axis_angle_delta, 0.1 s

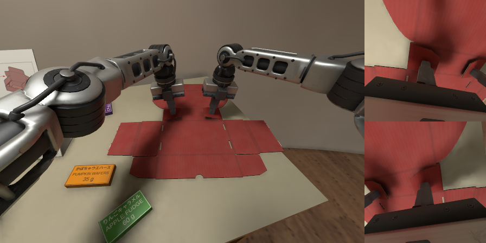R 551 -206 27, 2 13 -99, -15 -98 -13, 0. L 573 -54 27, -3 -13 -99, -14 -98 14, 0. Base. Head -10 42. Camera 123 -14 376, 73 -13 -67, -17 -99 0

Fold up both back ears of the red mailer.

right position: 0.1 0.4 -0.4; rotation: 0.91 -0.39 0.15 0.3; gripper: 0.0
left position: -0.1 -0.4 -0.4; rotation: -0.18 -0.97 -0.17 0.1; gripper: 0.0
base: 0.0 0.0 0.0
